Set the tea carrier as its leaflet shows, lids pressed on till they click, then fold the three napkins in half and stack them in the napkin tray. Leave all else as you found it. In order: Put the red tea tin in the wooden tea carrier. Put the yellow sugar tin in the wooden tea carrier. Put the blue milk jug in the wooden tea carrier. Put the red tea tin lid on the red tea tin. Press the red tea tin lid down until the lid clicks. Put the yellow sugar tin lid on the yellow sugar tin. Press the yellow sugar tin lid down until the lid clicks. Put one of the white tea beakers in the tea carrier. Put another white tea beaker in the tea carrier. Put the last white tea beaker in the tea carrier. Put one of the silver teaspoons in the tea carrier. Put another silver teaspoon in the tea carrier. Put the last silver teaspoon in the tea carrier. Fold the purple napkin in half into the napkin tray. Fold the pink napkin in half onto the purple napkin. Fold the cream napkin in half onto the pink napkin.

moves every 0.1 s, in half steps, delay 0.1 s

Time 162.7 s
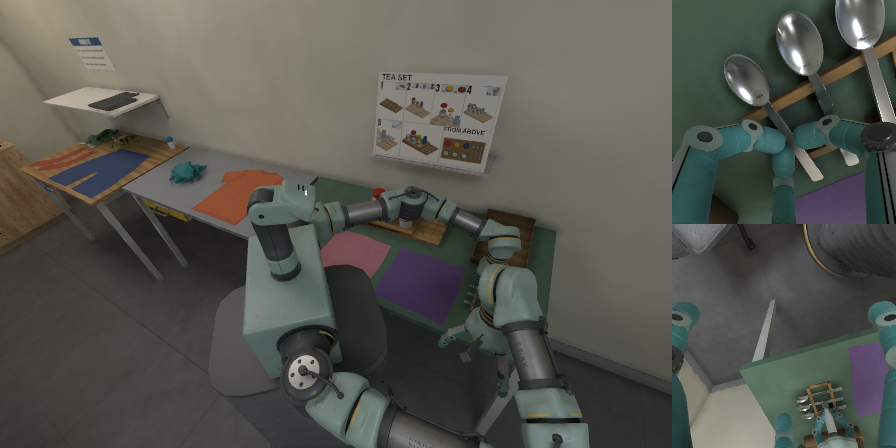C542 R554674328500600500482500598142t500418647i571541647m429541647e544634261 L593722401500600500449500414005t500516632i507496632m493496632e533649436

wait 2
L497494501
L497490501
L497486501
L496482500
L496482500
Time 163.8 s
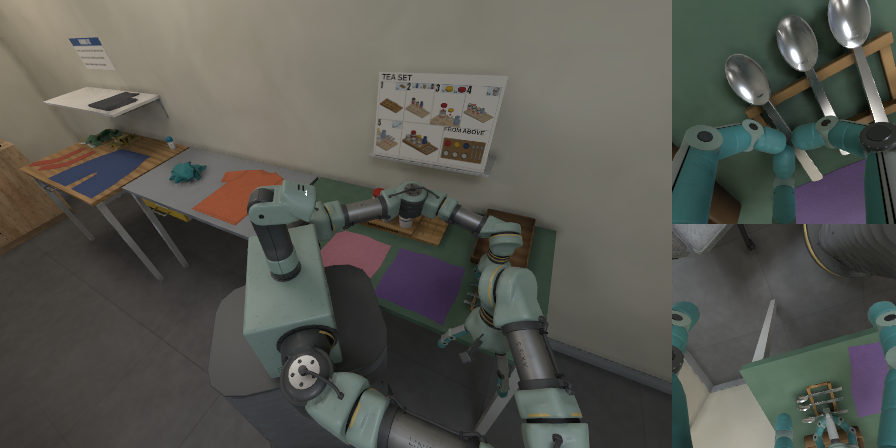C542 R554674328500600500482500598142t500418647i571541647m429541647e544634261 L593718401500600500449500414005t500516632i507497632m493496632e533646437

hold
hold
hold
L496486500
L496474500
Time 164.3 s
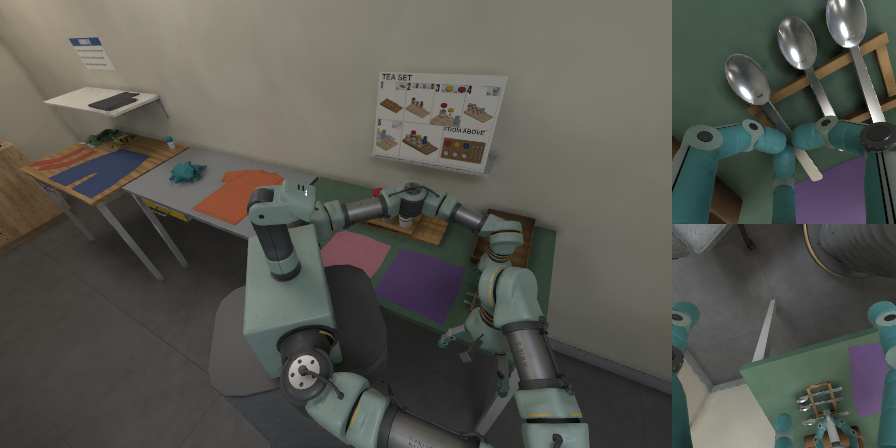C542 R554674328500600500482500598142t500418647i571541647m429541647e544634261 L593717401500600500449500414005t500516632i507497632m493496632e533646437

L497462501
L497458503
L495460507498496499500
L491468512500492500500
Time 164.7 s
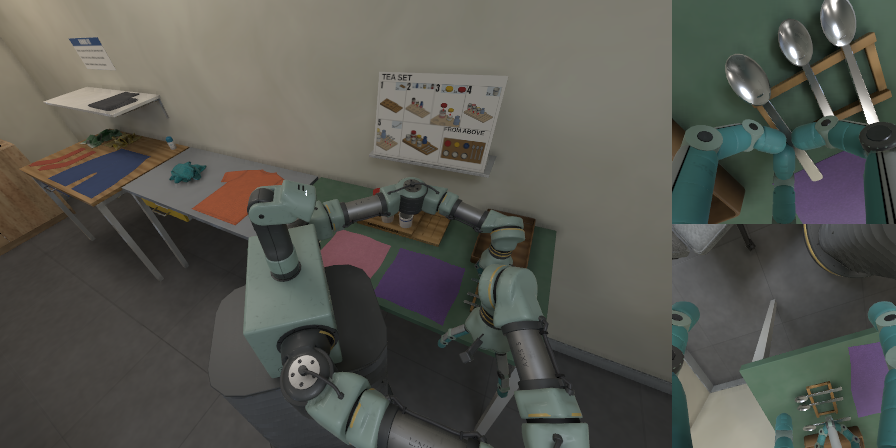C542 R554674328500600500482500598142t500418647i571541647m429541647e544634261 L593712401500600500449500414005t500516632i507497632m493496632e533642437

L488476521500486500500
L482484529500478500500
L478490541500472500500
L476492544500468500500
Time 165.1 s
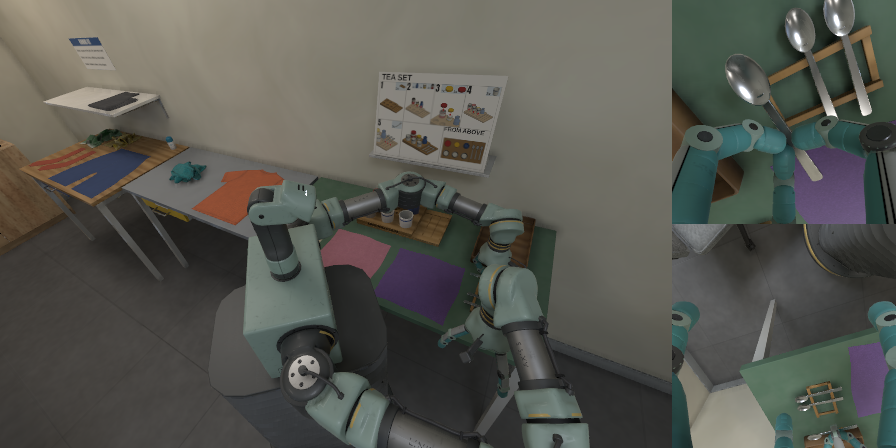C542 R554674328500600500482500598142t500418647i571541647m429541647e544634261 L591708404500600500455500411005t500516632i507497632m493496632e531639441

L477492547500468500500
L475492546500468500500
L475492546500468500500
L475492546500466500500
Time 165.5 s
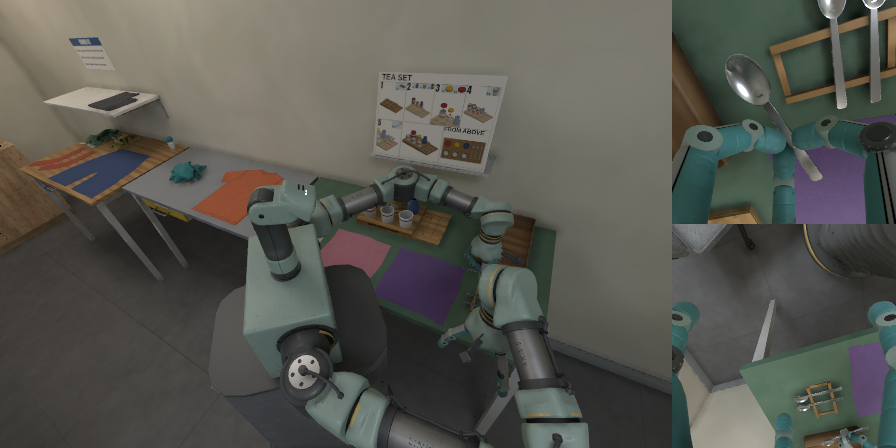C542 R554674328500600500482500598142t500418647i571541647m429541647e544634261 L588707412500600500473500404005t500516632i507497632m493496632e528639449

L475492546500466500500
L475492546500466500500e481510538
L475490546500468500500
L477492547500468500500
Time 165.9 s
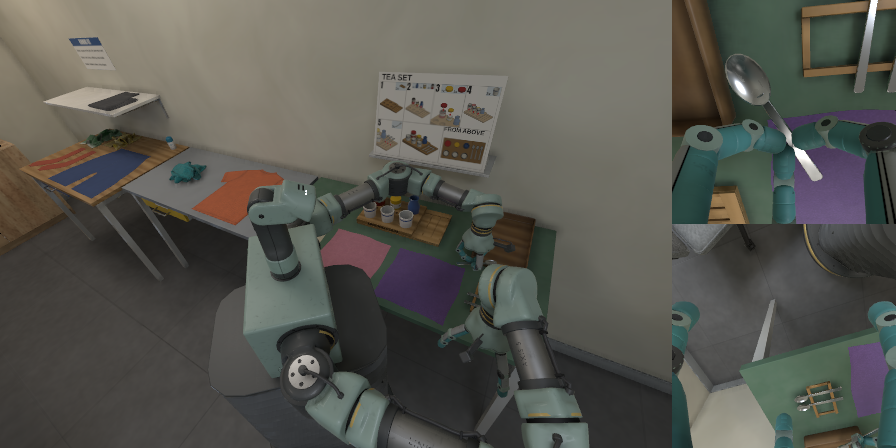C542 R554674328500600500482500598142t500418647i571541647m429541647e544634261 L584706419500600500493500400005t500516632i507497632m493496632e524639457

L477492547500468500500
L476492544500468500500
L476492544500468500500
L476492544500468500500
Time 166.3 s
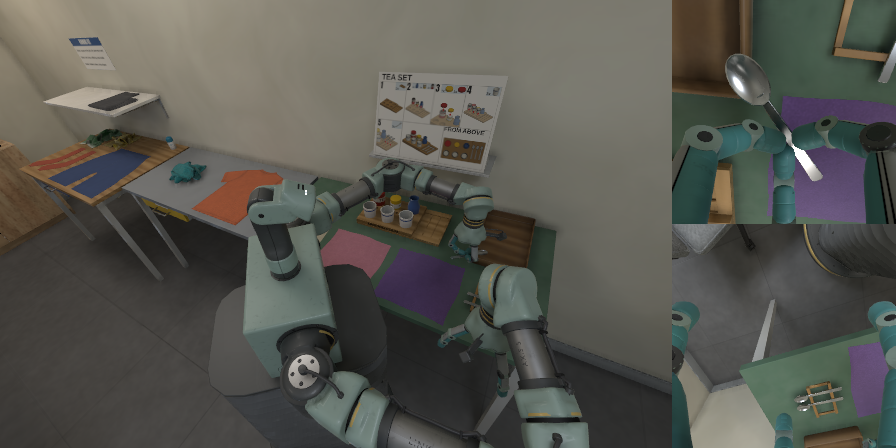C542 R554674328500600500482500598142t500418647i571541647m429541647e544634261 L580705427500600500512500401005t500516632i507497632m493496632e520639464

L475492546500466500500
L476492544500466500500
L478492545502468501500
L480494546504472501500
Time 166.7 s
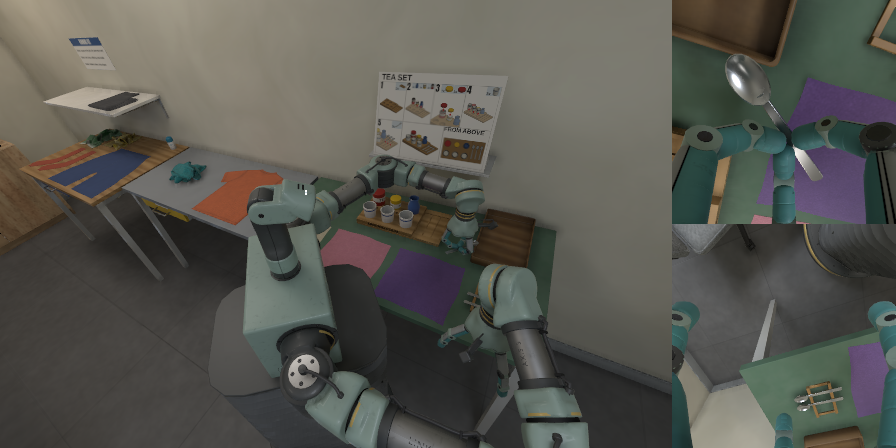C542 R554674328500600500482500598142t500418647i571541647m429541647e544634261 L577704435500600500531500405005t500516632i507497632m493496632e515639470

L482498547505474504500
L483502549509476506500
L485504550510476506500
L484506552512478507500
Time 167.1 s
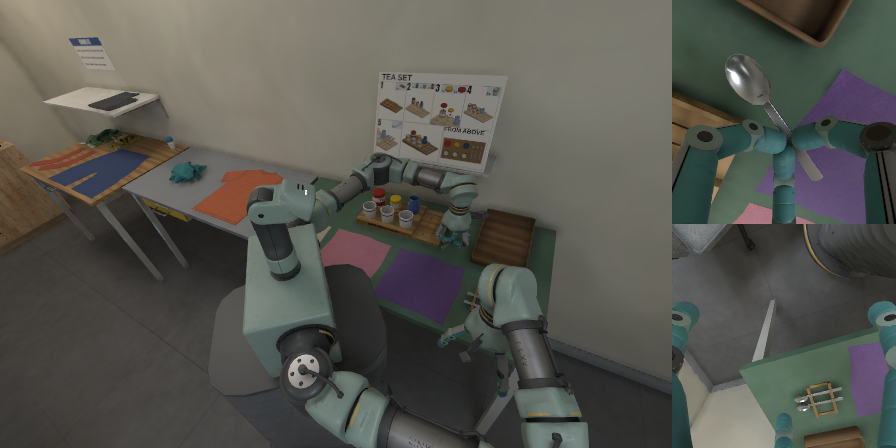C542 R554674328500600500482500598142t500418647i571541647m429541647e544634261 L574704443498600503546503411005t500516632i507497632m493496632e512639474

L483506554512478507500
L483506554512478509500
L484506552512478509500
L486506552512478509500
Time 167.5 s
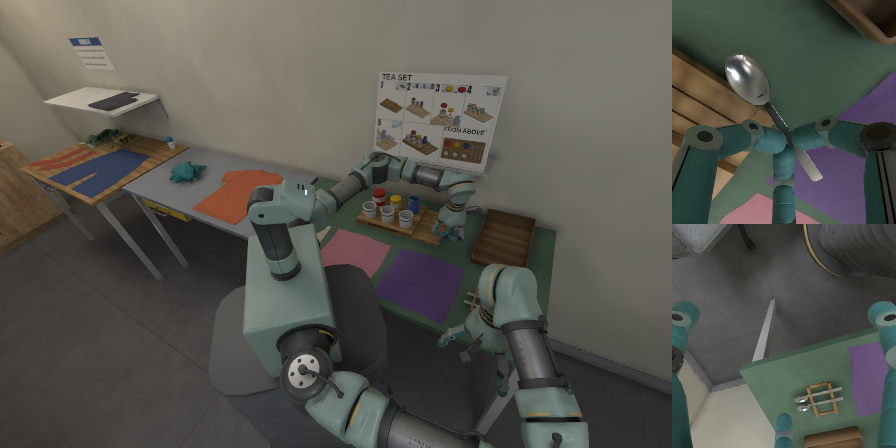C542 R554674328500600500482500598142t500418647i571541647m429541647e544634261 L571705453493599509558511419005t500516632i507497632m493496632e510638475

L486506552512476507500
L485504554512476507500
L483504554512478507500
L483504554512478507500
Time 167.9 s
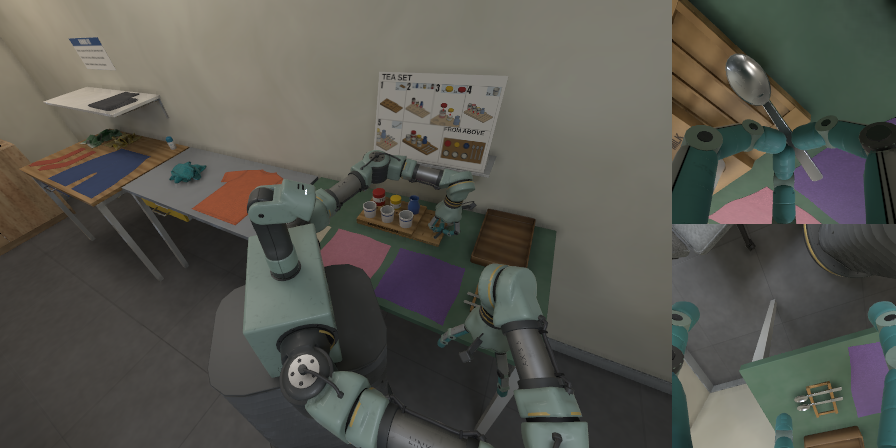C542 R554674328500600500482500598142t500418647i571541647m429541647e544634261 L569707462487598514568520429005t500516632i507497632m493496632e510638476

L484506552512478507500
L484506552512478507500
L486506552512478507500
L485506550510478506500
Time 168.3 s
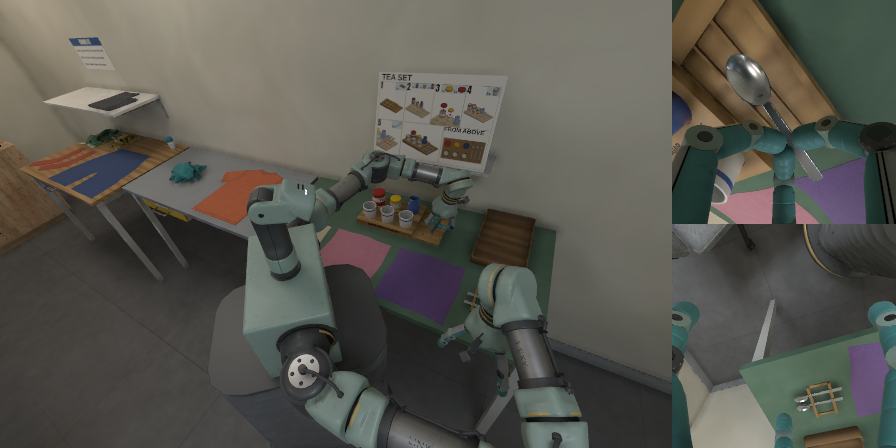C542 R554674328500600500482500598142t500418647i571541647m429541647e544634261 L566708472480596519575527440005t500516632i507497632m493496632e510638476

L486506542509482506500
L485506533507486505500
L484506524
L483508517504496501500
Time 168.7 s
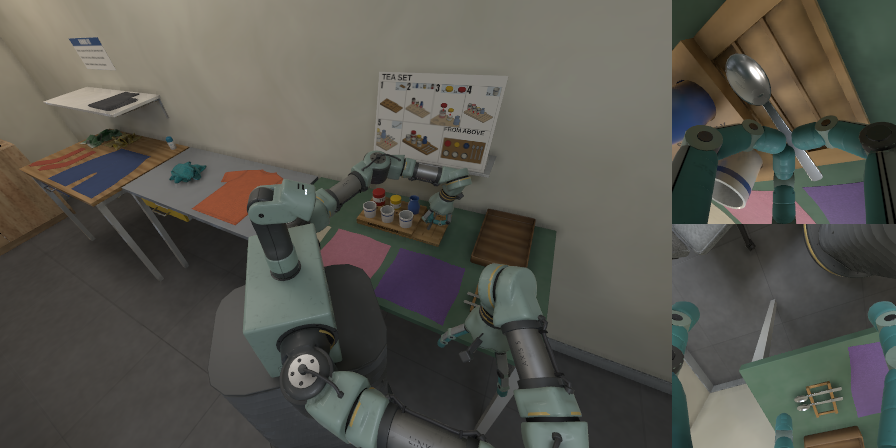C542 R554674328500600500482500598142t500418647i571541647m429541647e544634261 L564710480474594521580533450005t500516632i507497632m493496632e510638476

L482508512502498501500
L481510510
L482510508
L482512508
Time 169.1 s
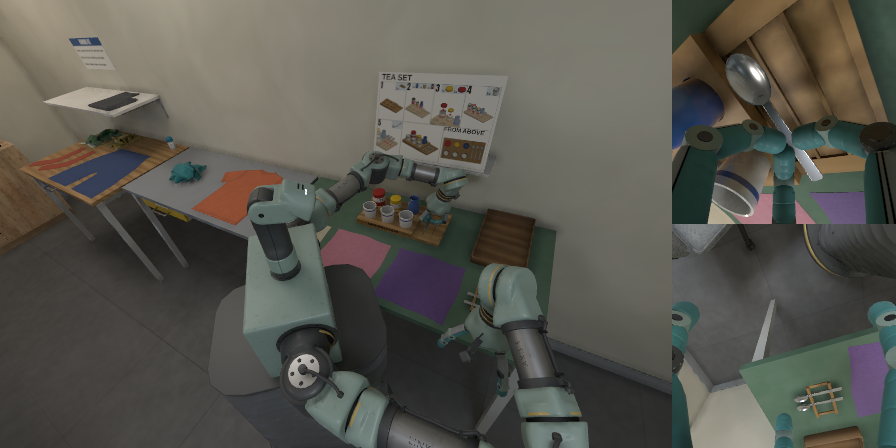C542 R554674328500600500482500598142t500418647i571541647m429541647e544634261 L561711482473594522581534453005t500516632i507497632m493496632e508639477

L484510509
L484510509
L484510507
L485510505
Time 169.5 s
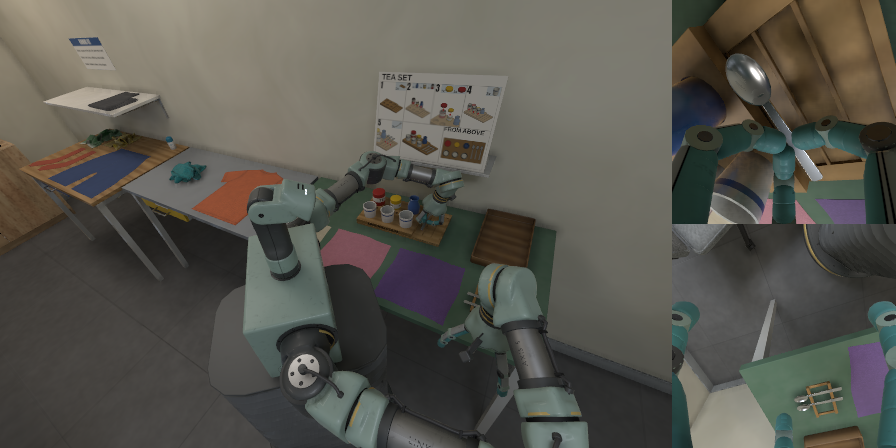C542 R554674328500600500482500598142t500418647i571541647m429541647e544634261 L559714484473594522581534453005t500516632i507497632m493496632e506640479

L488508504
L490506503
L493506502
L493506502
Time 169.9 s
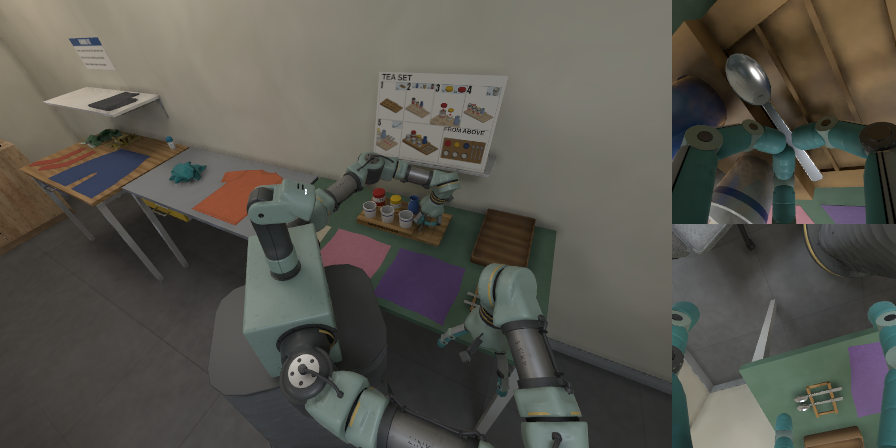C542 R554674328500600500482500598142t500418647i571541647m429541647e544634261 L557716485473594522581534453005t500516632i507497632m493496632e505642481

hold
hold
hold
hold
hold
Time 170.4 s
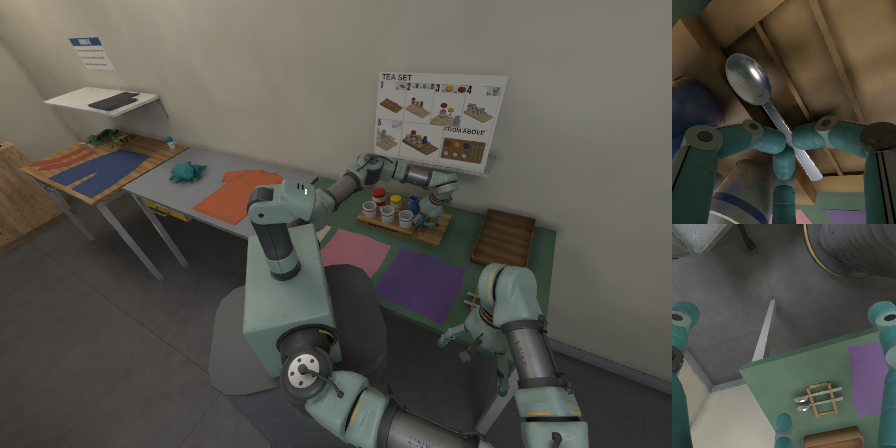C542 R554674328500600500482500598142t500418647i571541647m429541647e544634261 L556717485473594522581534453005t500516632i507497632m493496632e504642481

L499496497
hold
L500496496
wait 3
L496498499
Lt500498499i499500498m501501498
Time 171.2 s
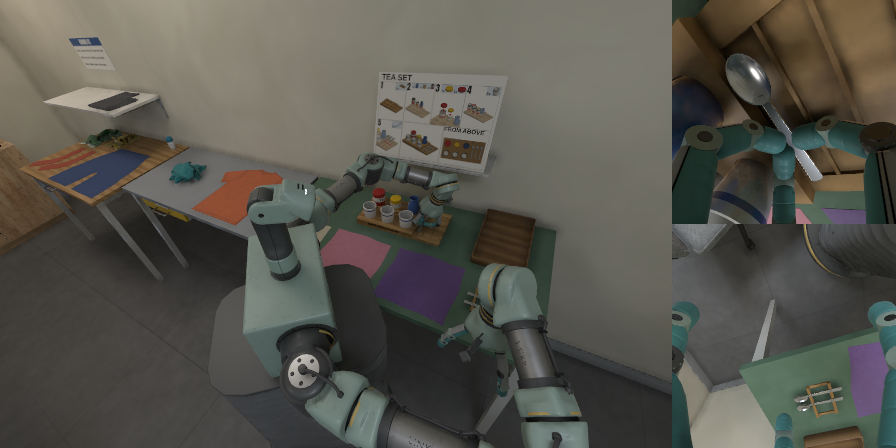C542 R554674328500600500482500598142t500418647i571541647m429541647e544634261 L556717485473594522581534453005t500516632i507497632m493496632e504642481

Lt500501500i505497500m496497500
Lt500502500i508495500m492495500
Li508495501m492496501
hold
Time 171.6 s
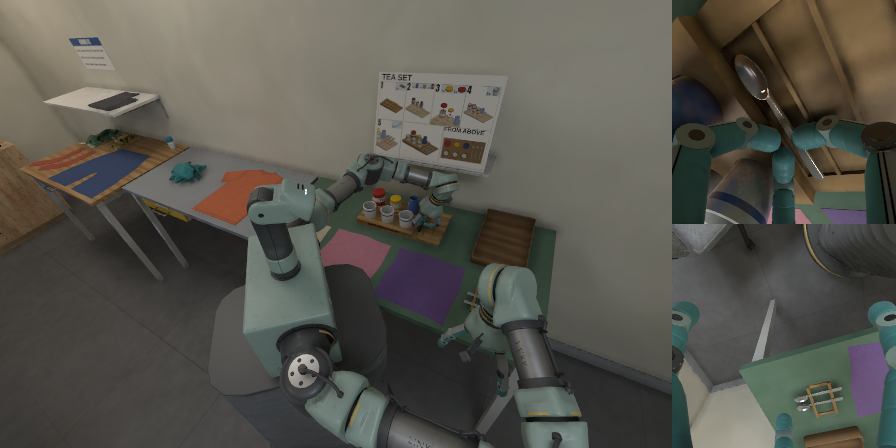C542 R554674328500600500482500598142t500418647i571541647m429541647e544634261 L556717485473594522581534453014t500517632i512493632m488493632e504642481

hold
Lm497499501
hold
Lm498499501
Lm498499501
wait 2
L501492496m498499501
L505484493
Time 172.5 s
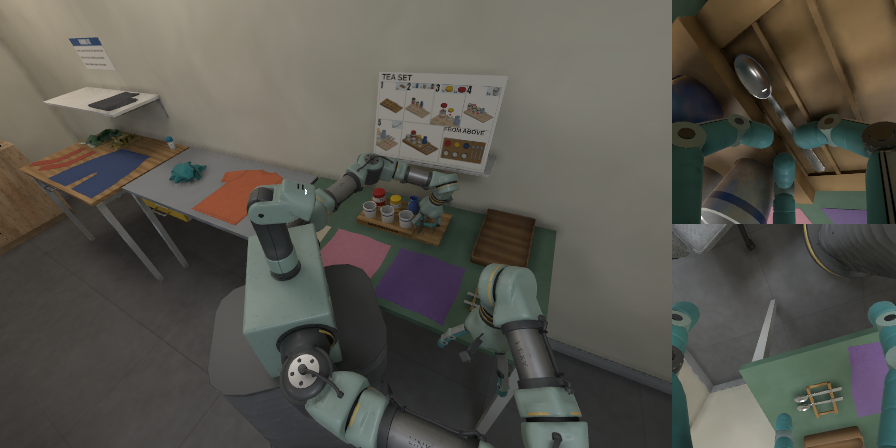C542 R554674328500600500482500598142t500418647i571541647m429541647e544634261 L556717485473594522581534453020t500518632i515491633m484491632e504642481

L511476489m499499501
L517472485m501500500
L521468478
L526466472
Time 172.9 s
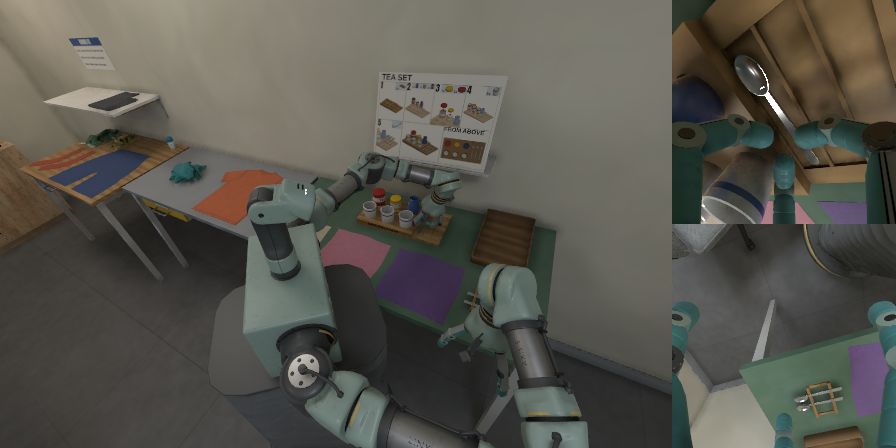C542 R554674328500600500482500598142t500418647i571541647m429541647e544634261 L558714484473594522581534453021t500518632i515491633m483490633e506641480

L527468463498506499500
L526474456496514499500t500501501i501500500
L524480443494524500500
L523482431492532499500i501499500m499500500
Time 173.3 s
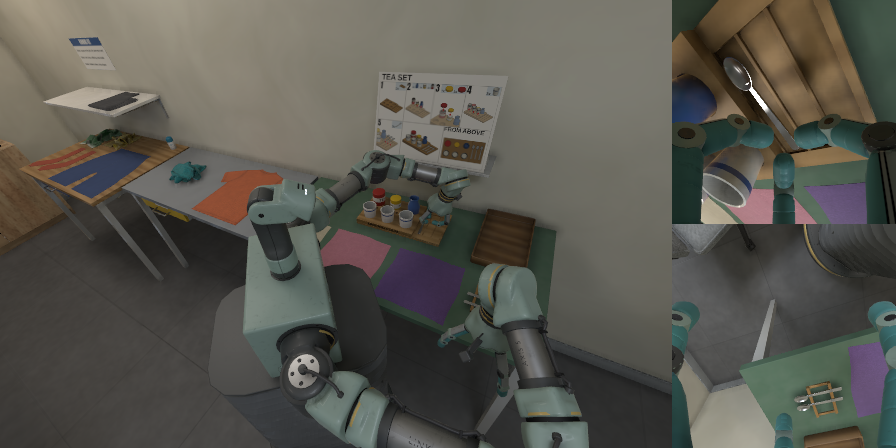C542 R554674328500600500482500598142t500418647i571541647m429541647e544634261 L563710478474594522580534450021t500518632i516491633m484491633e510638476

L522484421492538499500t500501500
L522484416490540498500t500502500i501499500
L525486415490542498500e527504470
L525486415489542500500i501499500m499499500e529500464
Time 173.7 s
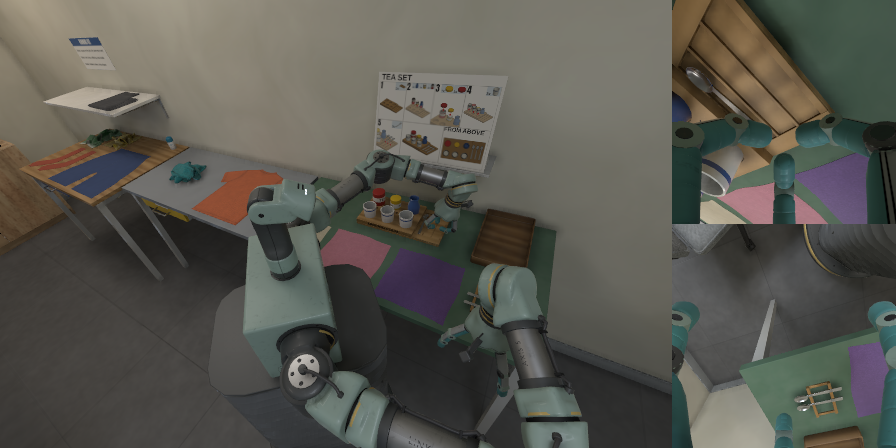C542 R554674328500600500482500598142t500418647i571541647m429541647e544634261 L568707466479595522568531433023t500519633i517490633m483491633e513636472

L525486415489542500500e530500462
L525486415489542500500t500501500i501500500
L525484415488542497500
L524486417488542497500
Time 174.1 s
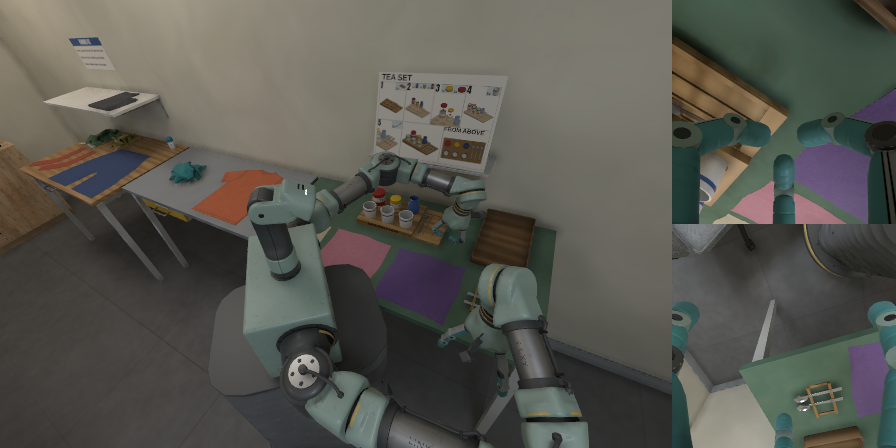C542 R554674328500600500482500598142t500418647i571541647m429541647e544634261 L573705451484597521548526416025t500521633i517489633m482490633e517635466

L521492420488542497500
L519498424490542498500
L516506427490542498500
L515508429489542500500
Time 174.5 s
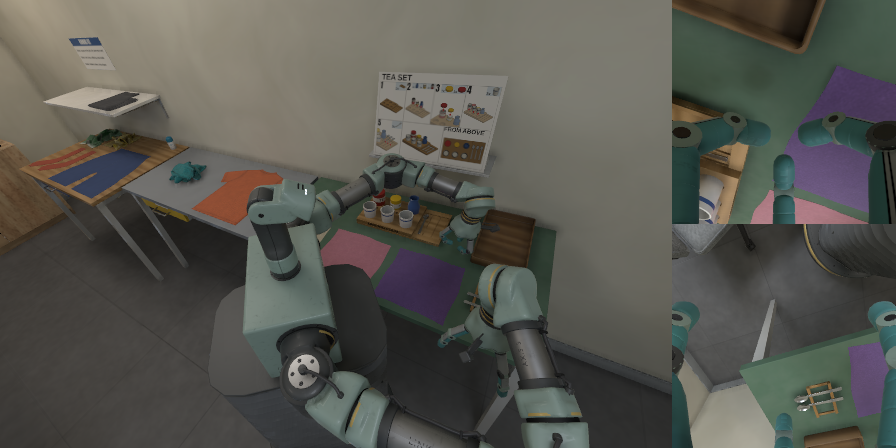C542 R554674328500600500482500598142t500418647i571541647m429541647e544634261 L577704437490598518526520406026t500521633i518490633m482490633e521635461

L514510430489542500500
L515510433490540498500
L516512431488540497500
L515512433488542497500
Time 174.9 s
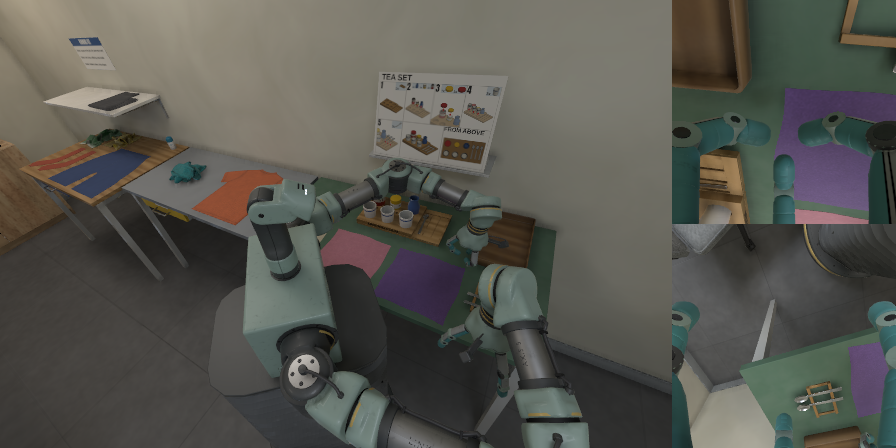C542 R554674328500600500482500598142t500418647i571541647m429541647e544634261 L580706425494599514502514401026t500521633i518490633m482490633e525636455

L514512430490542498500
L514512432490542498500
L514510430490542498500
L515510433488542497500
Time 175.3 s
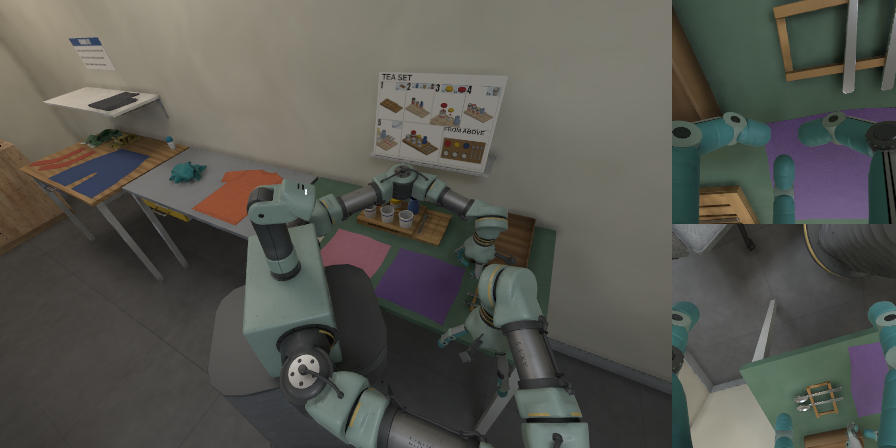C542 R554674328500600500482500598142t500418647i571541647m429541647e544634261 L583709413498600509477508403026t500521633i518490633m482490633e528638449

L514510437490540498500
L512512442490536498500
L510512452492528499500
L508514462494520500500
